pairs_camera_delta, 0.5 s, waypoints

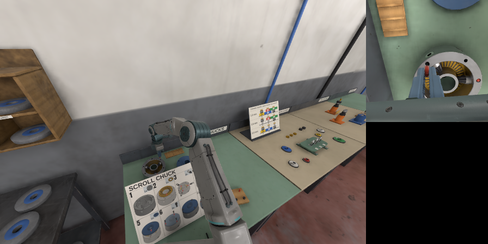R -166 230 865, 0 85 53, 42 48 -77, 7. Base. Camera 772, 0 -85 -53

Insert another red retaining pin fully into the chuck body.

position x=+0 y=+10 z=+6 grip=-7 | base forward=+0 left=+0 turn_left=+0.0
